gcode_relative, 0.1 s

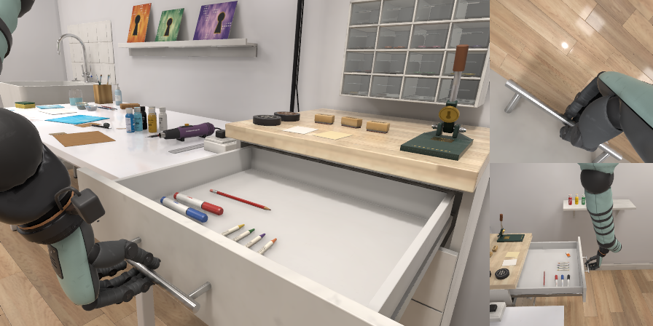R 126 -355 30, 82 38 -44, -40 -18 -90, 3, tips 15 35 124, 21 54 126, 5 52 126, -11 55 123, -30 55 109. Base. Camera 87 -742 301, 40 87 -29, 91 -41 3

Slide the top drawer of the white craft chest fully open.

G91 G1 X-0.4 Y-0.1 Z0.2 A0.0 B0.0 C0.0 S7.7
M100 (thumb) 0.0 -3.7 -0.3
M100 (index) 0.0 4.2 -1.2
M100 (middle) 0.0 4.3 -0.1
M100 (ring) -0.1 5.0 0.5
M100 (little) -1.1 3.5 0.4
